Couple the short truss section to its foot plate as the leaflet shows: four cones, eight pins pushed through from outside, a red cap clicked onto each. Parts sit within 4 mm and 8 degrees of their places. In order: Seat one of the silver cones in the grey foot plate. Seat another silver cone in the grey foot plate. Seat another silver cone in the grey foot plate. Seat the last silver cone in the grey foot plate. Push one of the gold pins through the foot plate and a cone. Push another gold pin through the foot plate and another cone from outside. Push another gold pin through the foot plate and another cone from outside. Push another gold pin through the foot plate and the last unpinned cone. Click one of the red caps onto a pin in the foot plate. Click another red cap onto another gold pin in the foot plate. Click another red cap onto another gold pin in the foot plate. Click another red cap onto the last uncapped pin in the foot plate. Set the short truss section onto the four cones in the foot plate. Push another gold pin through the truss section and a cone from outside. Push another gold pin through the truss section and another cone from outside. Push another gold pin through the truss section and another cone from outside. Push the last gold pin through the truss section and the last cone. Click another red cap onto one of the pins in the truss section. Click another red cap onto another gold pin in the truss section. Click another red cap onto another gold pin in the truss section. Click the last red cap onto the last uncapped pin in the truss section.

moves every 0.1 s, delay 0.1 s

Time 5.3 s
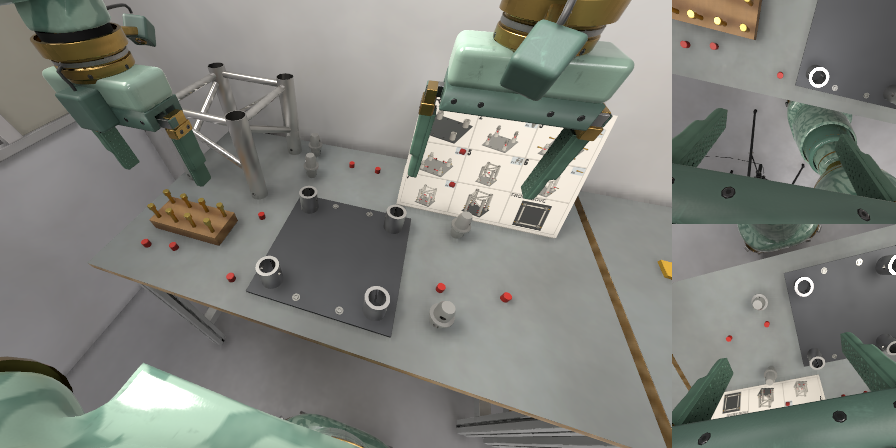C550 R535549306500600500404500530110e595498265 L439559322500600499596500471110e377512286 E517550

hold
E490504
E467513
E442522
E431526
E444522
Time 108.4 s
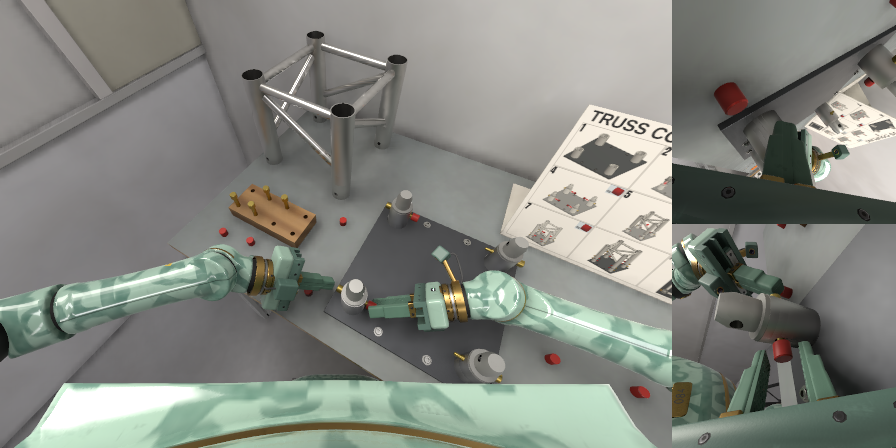C557 R515627284407537502531577556031e621581244 L495630296586551508536429561000e385585262 E500557

R503499499 L497499502500500500540
R509498497 L492499505500500500540
R513497496 L488494505500500500526
R512497496 L486483503
R508497497 L482469502503502501500
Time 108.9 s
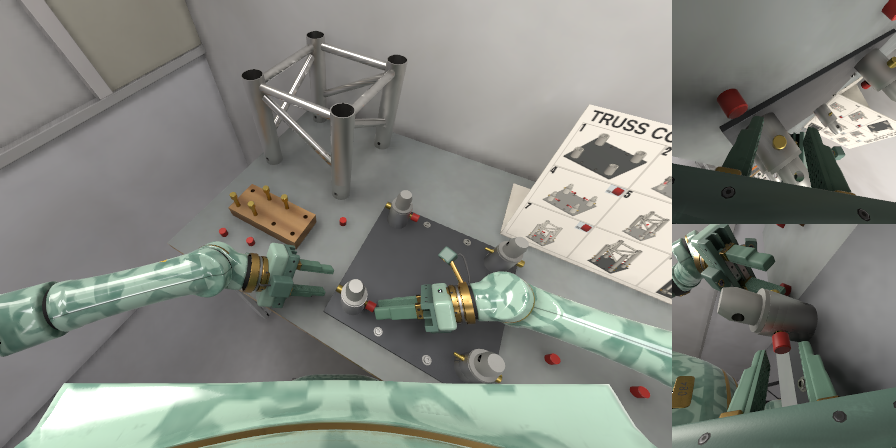C557 R519627283407537502532577556031e624578241 L492628298586551508536429561042e381581262 E500557

L476455502507504503500
L473451503511509504500
R500500499 L473455503514516505500
L475465504514522505500
L476473504512527503500
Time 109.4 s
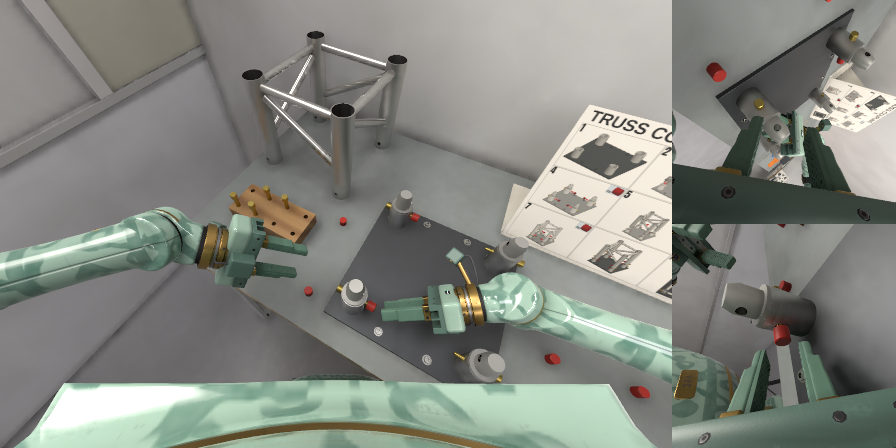C557 R520626282407537502531577556031e625577241 L477604300583556501552423537042e371564262 E500557

L476480506514529501500
L474486508518529500500
L474494510524526502500
L475500511529520504500
L477505513532516507500
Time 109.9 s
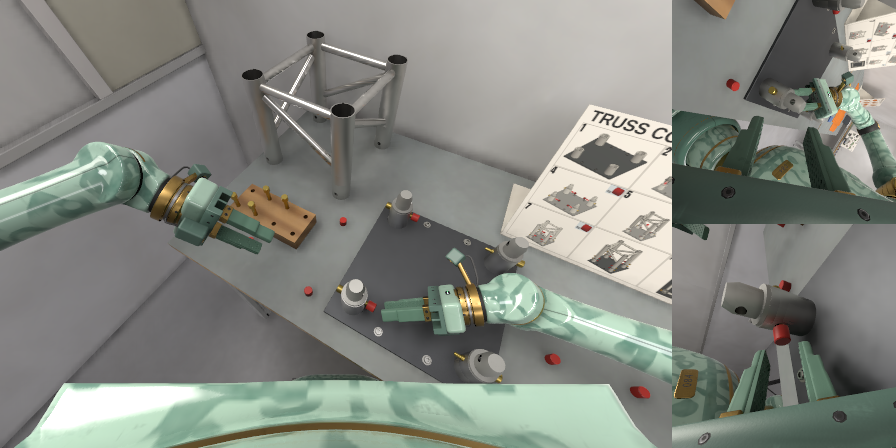C557 R520626282407537502531577556031e625577241 L465598304577562484560421486042e370559263 E500557

L478508513533513509500
L478511515533511510500
L478512515533510511500
L477516516532510513500
L475520518530511515500
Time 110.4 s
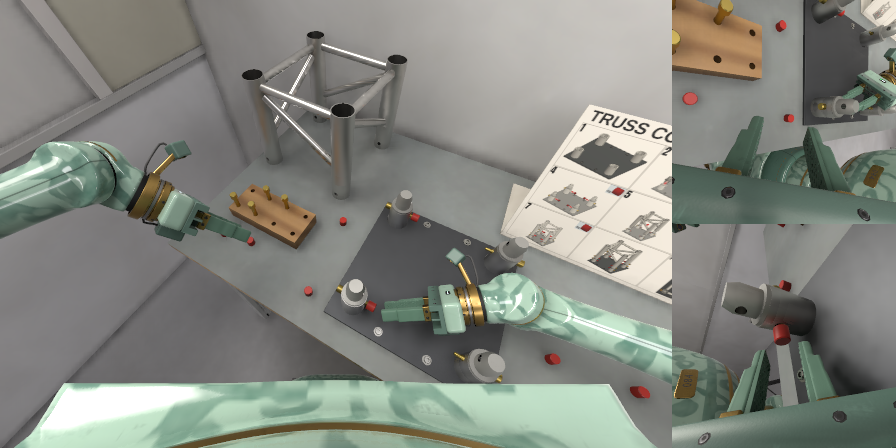C557 R520626282407537502531577556031e625577241 L453604312563577510562458434042e366556256 E500557

L474528520526512515500
L473536521521512513500
L481539519514509509500
L494537516507504505500
L504528511
